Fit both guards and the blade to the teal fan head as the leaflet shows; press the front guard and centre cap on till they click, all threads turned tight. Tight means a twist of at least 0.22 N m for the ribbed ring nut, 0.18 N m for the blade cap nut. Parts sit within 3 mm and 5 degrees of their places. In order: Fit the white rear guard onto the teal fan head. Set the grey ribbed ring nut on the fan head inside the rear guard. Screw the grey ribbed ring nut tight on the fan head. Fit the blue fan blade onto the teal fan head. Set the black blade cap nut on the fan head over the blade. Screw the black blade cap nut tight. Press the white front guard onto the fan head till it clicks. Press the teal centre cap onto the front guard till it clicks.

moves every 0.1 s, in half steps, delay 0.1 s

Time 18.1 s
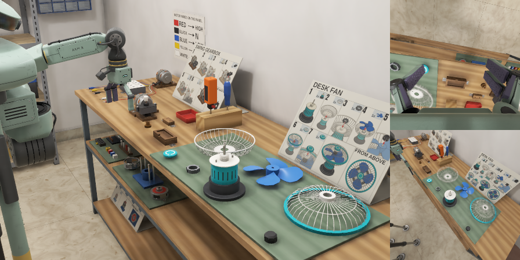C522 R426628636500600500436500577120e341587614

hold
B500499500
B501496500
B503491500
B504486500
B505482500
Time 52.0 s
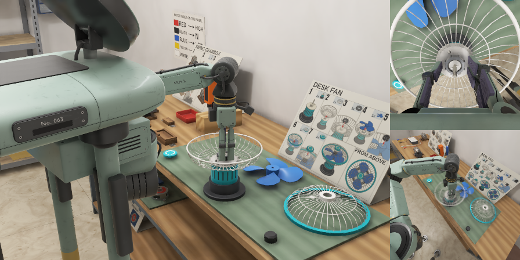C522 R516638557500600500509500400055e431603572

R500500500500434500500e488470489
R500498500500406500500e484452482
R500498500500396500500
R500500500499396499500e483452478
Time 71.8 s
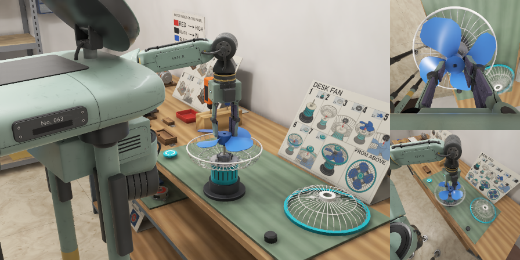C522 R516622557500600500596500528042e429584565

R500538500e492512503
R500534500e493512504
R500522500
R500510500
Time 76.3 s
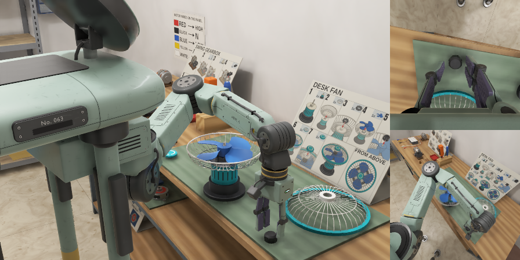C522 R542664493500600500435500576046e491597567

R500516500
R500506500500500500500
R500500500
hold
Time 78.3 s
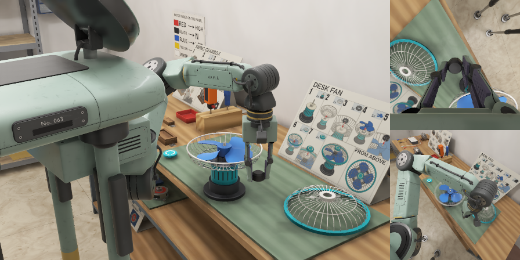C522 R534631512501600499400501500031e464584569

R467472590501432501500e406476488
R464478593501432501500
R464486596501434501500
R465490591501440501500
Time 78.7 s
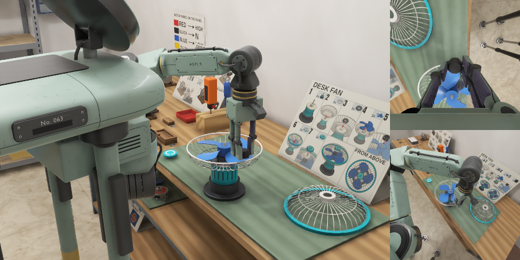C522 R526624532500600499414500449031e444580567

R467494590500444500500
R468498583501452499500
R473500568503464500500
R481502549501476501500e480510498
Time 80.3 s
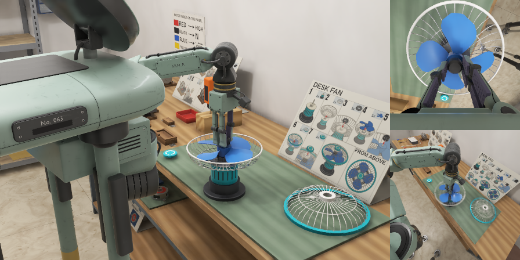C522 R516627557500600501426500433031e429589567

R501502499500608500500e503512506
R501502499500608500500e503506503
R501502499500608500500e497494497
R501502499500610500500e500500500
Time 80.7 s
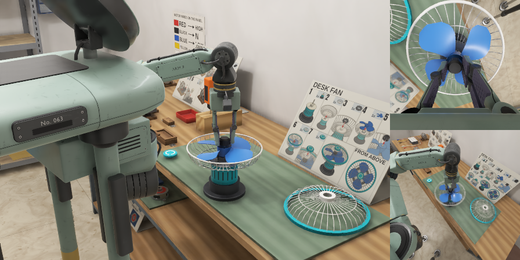C522 R516627557500600500400500506031e430593569

R501502499500606500500e501504501
R503502497500606500500e503500500
R503502497500608500500e503498500
R503502497500610500500e503498500
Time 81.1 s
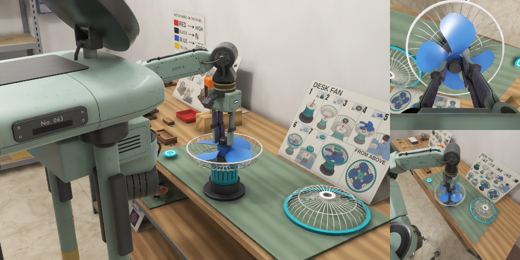C522 R516628557500600500435500576031e430593569

R503502497500608500500e499496499
R503502497500608500500e503504503
R503502497500610500500e501502501
R503502497500608500500e498492496
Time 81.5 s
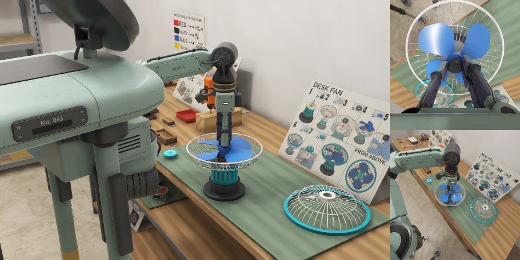C522 R516628557500600500501500600031e430593569

R503502497500606500500e501502501
R503502497500610500500e501500501
R501502496500608500500e501502501
R501502496500608500500e501502501
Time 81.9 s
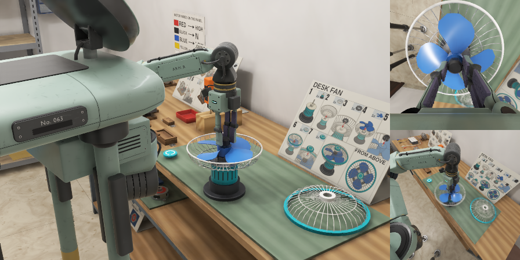C522 R516628557500600500579500561031e430592569

R501502496500606500500e497494497
R501502496500610500500e497500500
R501502496500608500500e501504501
R500502497500608500500e500502500
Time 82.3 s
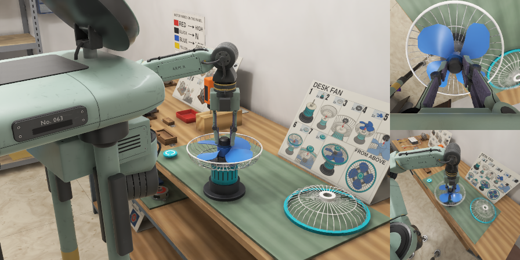C522 R516628557500600500599500485031e430592569

R500502497500608500500e500500500
R500502497500610500500e499498499
R500502497500608500500e506518508
R500502497500602500500e515536517
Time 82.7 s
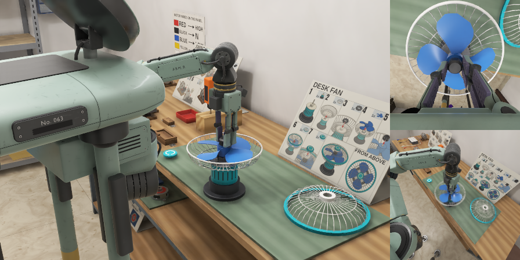C522 R516628557500600500566500425031e430593569

R500502497500562500500
hold
hold
hold
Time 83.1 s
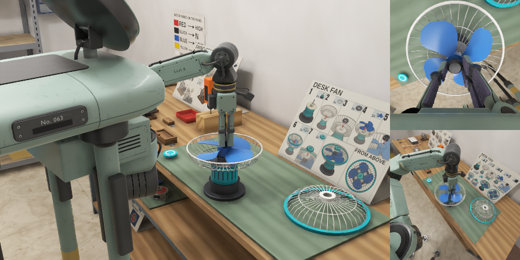C522 R516628557500600500513500401031e432598572

R500502497500502500511
hold
hold
hold
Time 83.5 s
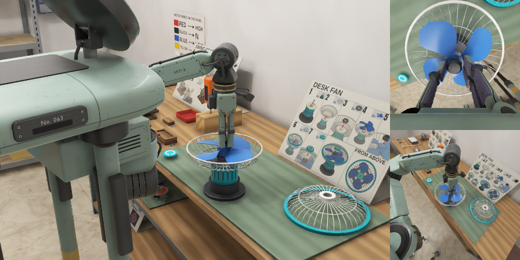C522 R516628557500600500512500401040e432598572

hold
hold
R500500500500476500500
R500500500500434500500e487466485
R500498500500406500500e478450476
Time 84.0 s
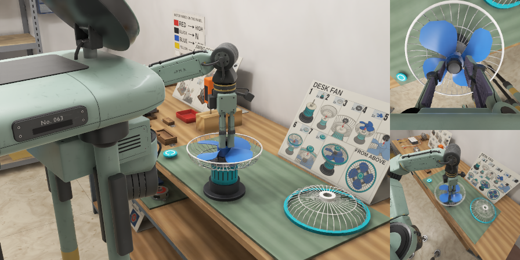C522 R516628557500600500514500401043e432597571

R500498500499398499500e480446472
R501500501499396499500
R499500501500396500500e491470483
R500500500500396500500e494480489
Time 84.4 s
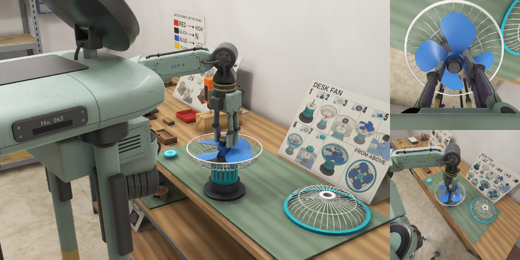C522 R516628557500600500581500441043e428586566

R500500500500396500500e498494496
R500500500500398500500e499498499
R500500500500398500500e499498499
R500500500500398500500e500504503
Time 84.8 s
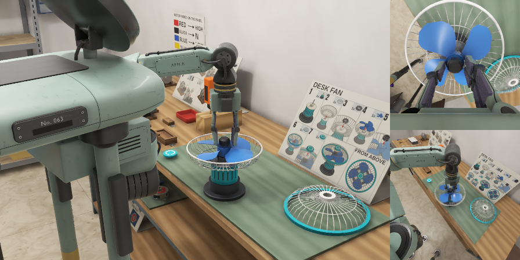C522 R516628557500600500599500515043e427584565

R500500500500396500500e501502501
R500500500500396500500e499498499
R500500500500396500500e499502501
R500500500500396500500e500500500
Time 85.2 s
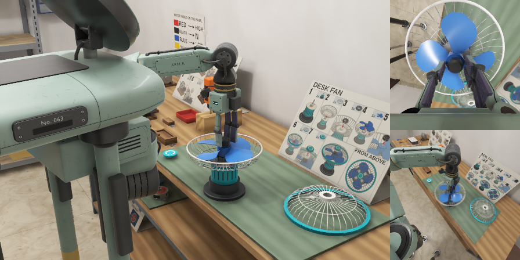C522 R516628557500600500559500580043e427584564

R500500500500396500500e499498499
R500500500500396500500e500504503
R500498500500396500500e499502501
R500500500500396500500e499498499
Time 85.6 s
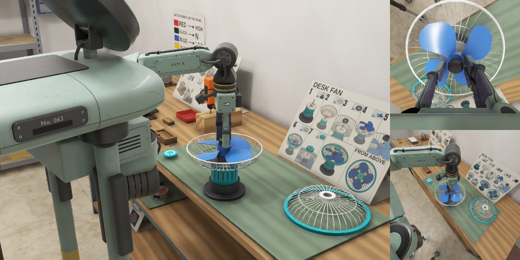C522 R516628557500600500485500599043e427584565

R500500500500398500500e499504501
R500500500500396500500e501502501
R501500501500396500500e499498499
R500500500500398500500e499502501
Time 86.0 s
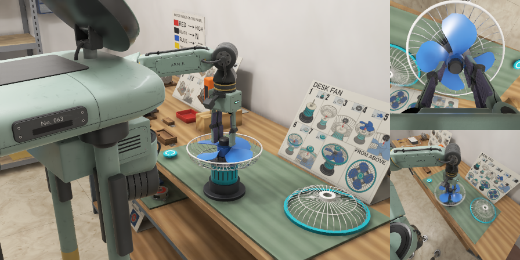C522 R516628557500600500419500559043e428584565

R500500500500394500500e497500500
R500500500500396500500e499498499
R500500500500396500500e499504501
R500500500500396500500e499502501
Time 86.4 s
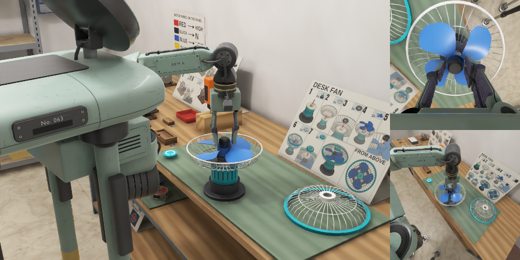C522 R516628557500600500401500485043e427584564

R501500501500396500500e497494497
R500500500500420500500
R500500500500460500500
hold
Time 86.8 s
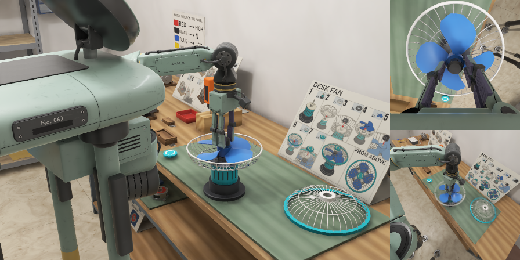C522 R516628557500600500435500424043e427582564

hold
R500500500500500500477
hold
hold
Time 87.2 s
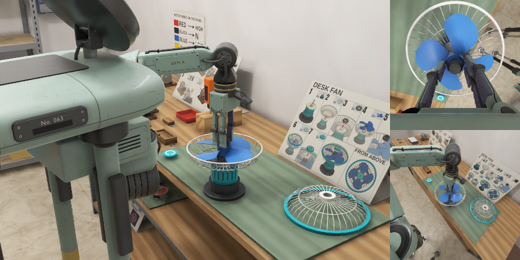C522 R516628557500600500439500421042e427582563

hold
hold
hold
hold
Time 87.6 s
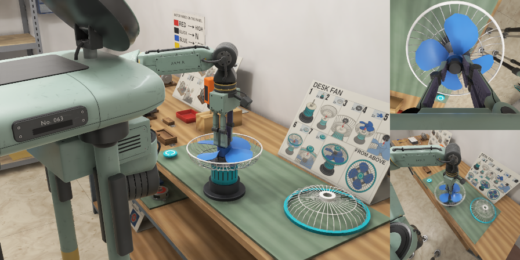C522 R516628557500600500439500421032e427581563

hold
R500500500500524500500
R500500500500566500500
R500500500500596500500
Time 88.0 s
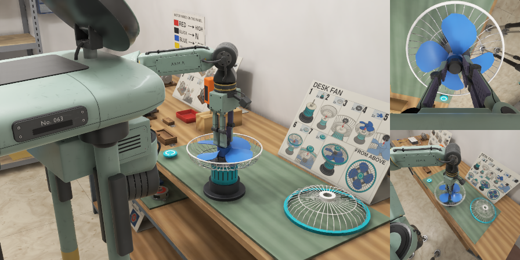C522 R516628557500600500428500431031e427583564

R500500500500602500500
R500500500500602500500e507526513
R500500500499604499500e502510504
R501500501500606500500e500500500
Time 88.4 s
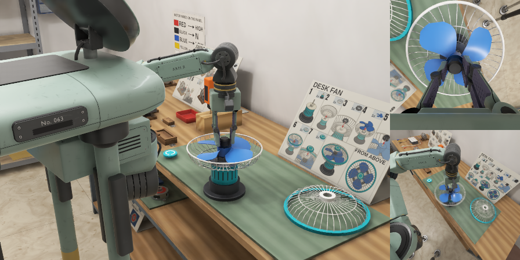C522 R516628557500600500400500500031e430592569

R501500501500608500500e498490496
R503500500499604499500e500500500
R503500500500602500500e500500500
R503500500500606500500e501502501
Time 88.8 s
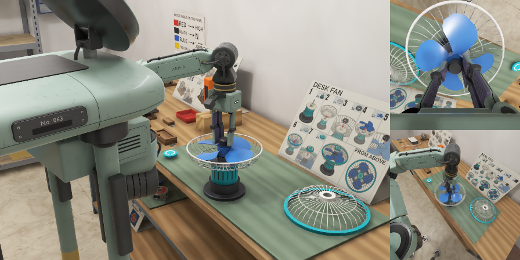C522 R515628557500600500430500571031e430592569

R503500500500606500500e503504503
R503500500500604500500e500498500
R503500500499606499500e500494497
R504500498500604500500e500498500
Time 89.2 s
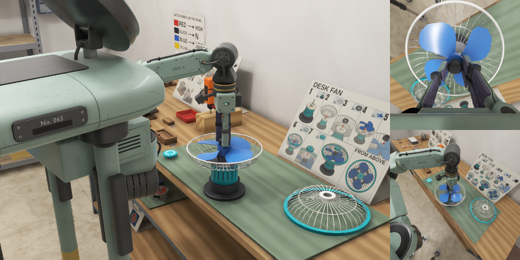C522 R515628557500600500493500600031e430593569

R504500498500604500500e501496499
R503500497499604499500e503506503
R503500497499604499500e501502501
R503500497500606500500e501500501
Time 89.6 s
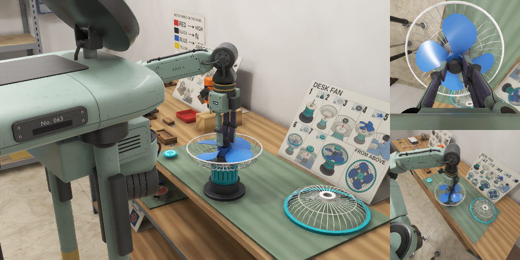C522 R515628557500600500573500569031e430593569

R503500497499604499500e500500500
R503500497499606499500e498494496
R501500496500606500500e500496497
R501500496500604500500e503504503
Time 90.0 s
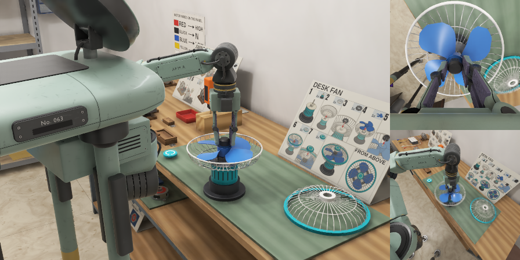C522 R516628557500600500600500497031e430592569

R501500496499608501500e501500501
R500500497499604501500e503504503
R500500497500604500500e500502500
R500500497500606500500e507514507
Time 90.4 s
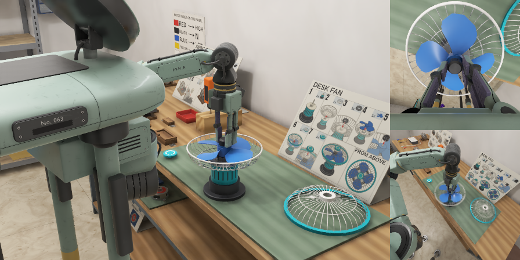C522 R516628557500600500568500427031e430593570

R500500497499606501500e506510506
R500500497499582501500e501502501
R500500497500540500500
hold
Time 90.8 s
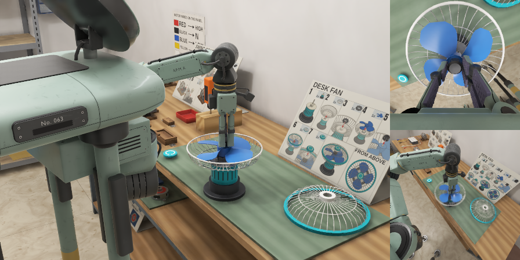C522 R516628557500600500509500400031e431595570

hold
R499500499500500500511
hold
hold
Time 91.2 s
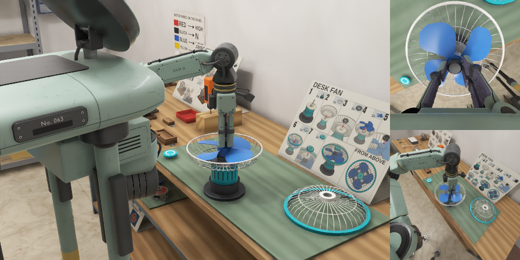C522 R516628557500600500507500400035e431595570

R500500500
R500500500499492501500
R500500500499456501500e491474489
R500500500500416500500
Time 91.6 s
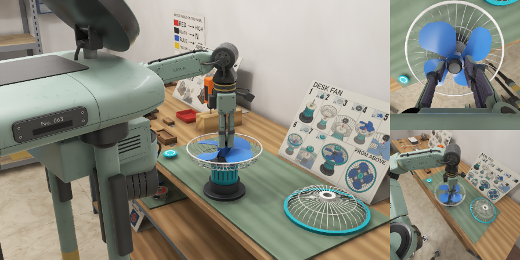C522 R516628557500600500513500401043e431595570

R500498500501398499500e482448472
R500500500500398500500
R500500500500398500500e491476486
R500500500500396500500e499502501
